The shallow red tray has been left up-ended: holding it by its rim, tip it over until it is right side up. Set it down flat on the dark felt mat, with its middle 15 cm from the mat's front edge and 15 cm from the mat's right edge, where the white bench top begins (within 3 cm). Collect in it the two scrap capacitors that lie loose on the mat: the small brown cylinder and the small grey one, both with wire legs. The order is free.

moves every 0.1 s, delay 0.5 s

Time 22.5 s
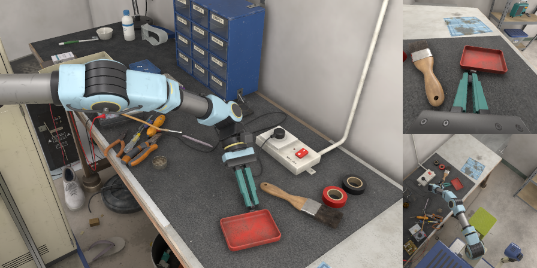C539 R532690411525558422405500470009e447608424

R504510467499503499500
R502517479
R501518491500501500500
R500513498
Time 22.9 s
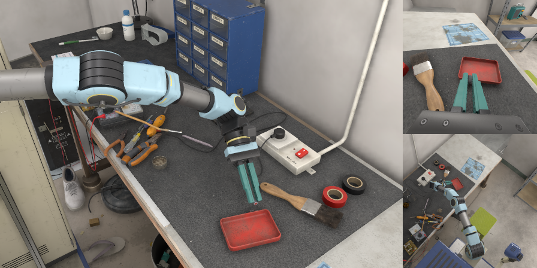C539 R533683402522558422404500473009e448602419

R499507500500500500512
hold
R500499500
R500499500
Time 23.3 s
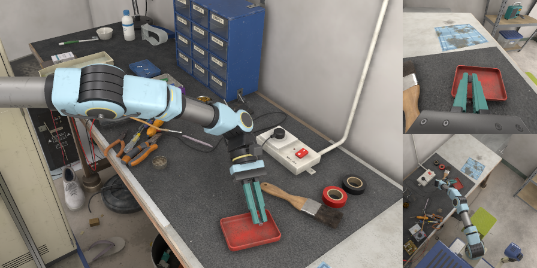C539 R535689393520558421403500476009e448609416

hold
hold
hold
R499494501
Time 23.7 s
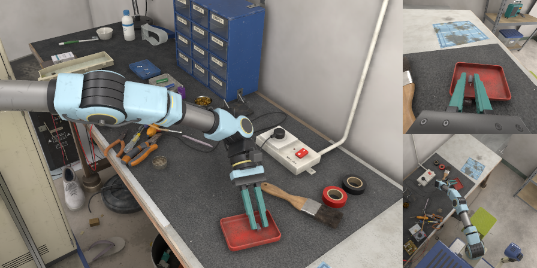C539 R535691392520558421403500476021e448611416

R499488503
R498479505499500499500
R497474509498500499514
R496475517
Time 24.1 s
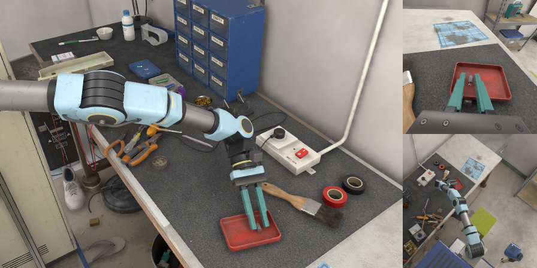C539 R535691393520558421403500476021e448611416

R495483525498501500519
R494495532497500500500
R493505534497500499500
R494509527497500499500
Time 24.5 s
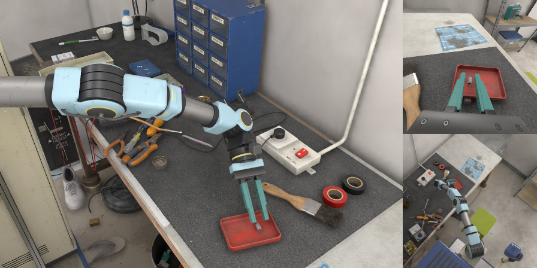C539 R534683395521556420403500475023e448604416

R496507517
R498504508499500500500
hold
hold
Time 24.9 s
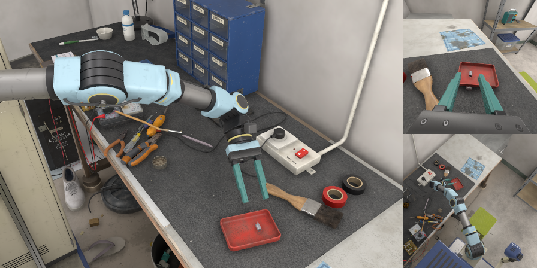C539 R532681408521553418403500476042e447604425

hold
R500502498
R500507496500500500497
R501514494
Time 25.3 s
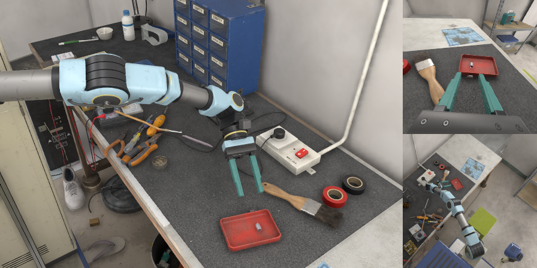C539 R531683413521552417403500476042e447608429

R501518491500500500497
R502516490
R502511490
R502505492
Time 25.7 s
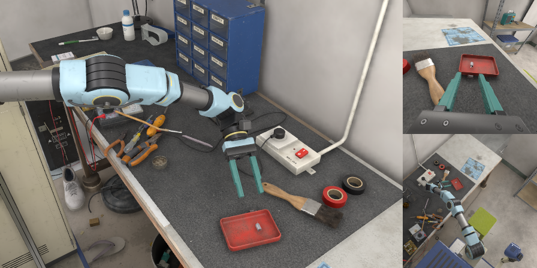C539 R531685412521552417403500476039e447610429

R501502495
R500500498
hold
R500498499500500500497
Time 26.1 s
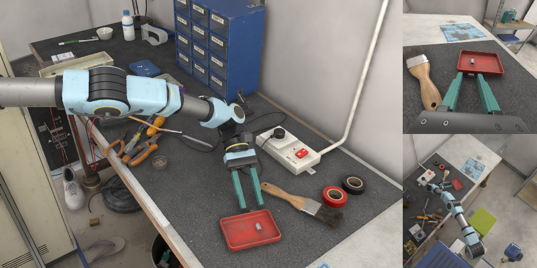C539 R532692408521552417403500476036e446616429

hold
R499499500500500500497
R499499500500500499497
R499499500500500499497
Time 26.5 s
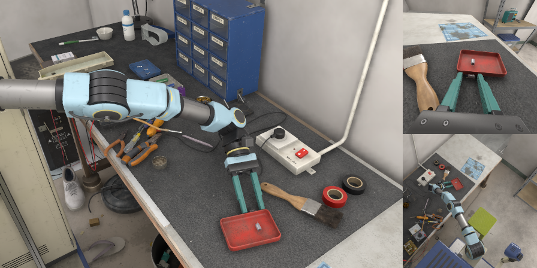C539 R532692407521552417403500476036e446617428

R499499500500500500497
R500499500500500500497
R500499500500500500497
R499499500500500500497
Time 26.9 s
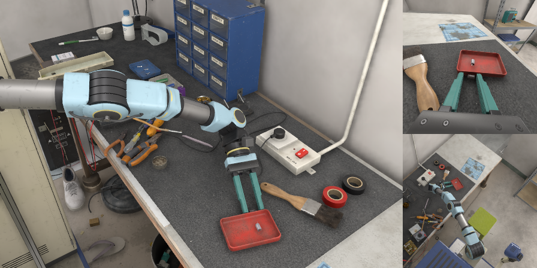C539 R532692406521551417403500476030e446617428

R499499500500500500497
hold
hold
hold
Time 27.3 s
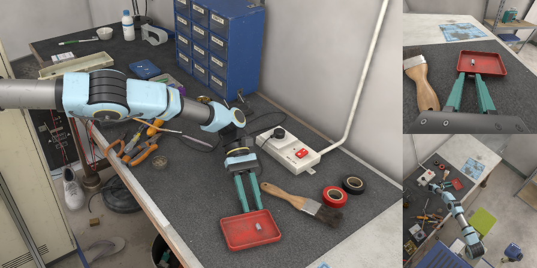C539 R532692406521551417403500476024e446617428

hold
R499495500
R499490501
R499481502501499500500
R498476500501498500500
R492479486501496500500
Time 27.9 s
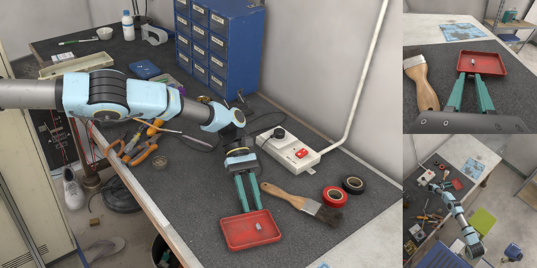C539 R532692406521551417403500476023e446617428

R484489472502493501500
R480498464503492501500
R480507466503493501500
R487516477502495501500
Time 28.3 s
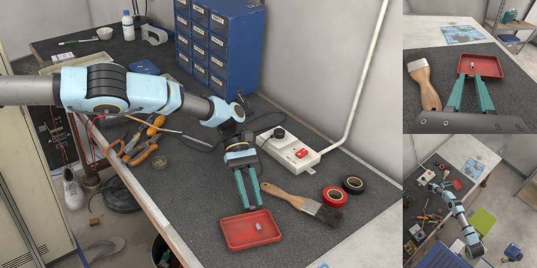C539 R532685407522552418403500474023e447608425

R496520491501497501500
R500516499
R500507500500500500511
R500502500
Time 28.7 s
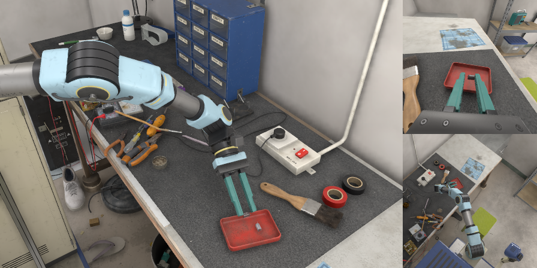C539 R525684394531555422407500464023e446590408

hold
hold
R499499500
hold
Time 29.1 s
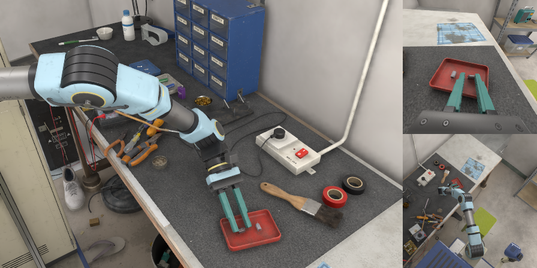C539 R524691391532556423408500461026e447593406

hold
R499494501
R498487503
R497478506
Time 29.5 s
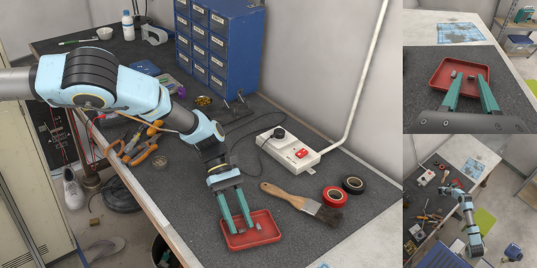C539 R524691391532556423408500461034e447594406

R496470509500500500511
R493463516
R489460524500500500517
R488460528
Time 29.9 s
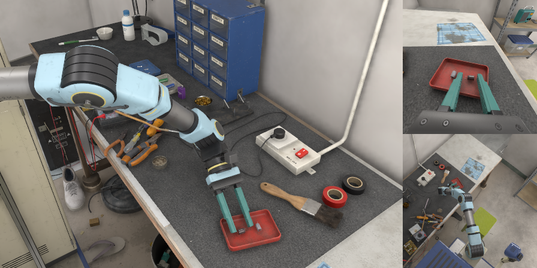C539 R524689392532556423408500461034e447592406

R488463527500500501506
R491472520
R494482512500501500500
R497491505
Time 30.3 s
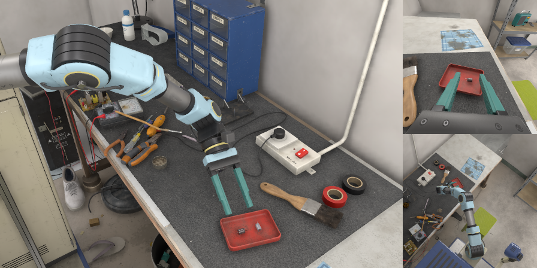C539 R521674399533556424408500461054e444579408

hold
hold
R499500500
hold
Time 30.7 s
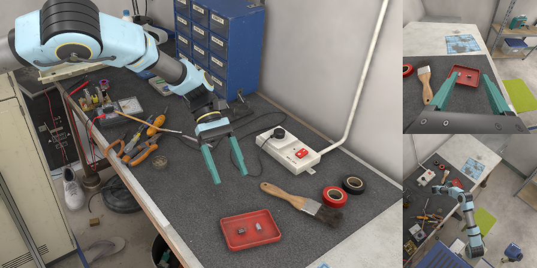C539 R517662408532556424408500461060e441570411

hold
R500499500
hold
hold
hold
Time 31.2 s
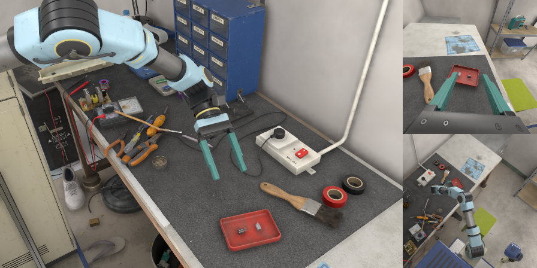C539 R517661408532556424408500461060e441570412

hold
hold
hold
hold
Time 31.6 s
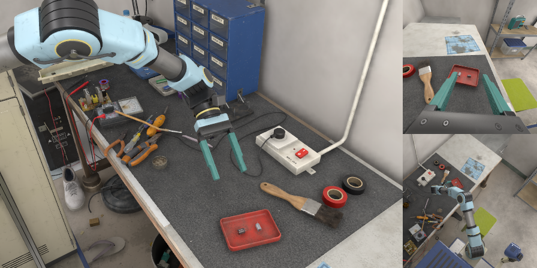C539 R517661408532556424408500461060e441570412

hold
hold
hold
hold
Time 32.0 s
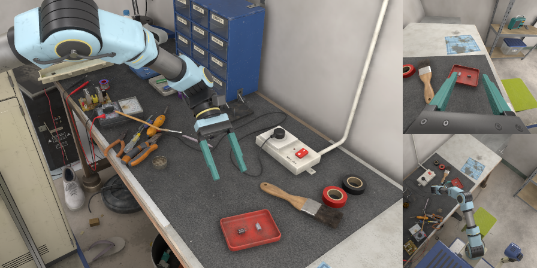C539 R517661408532556424408500461060e441570412

done
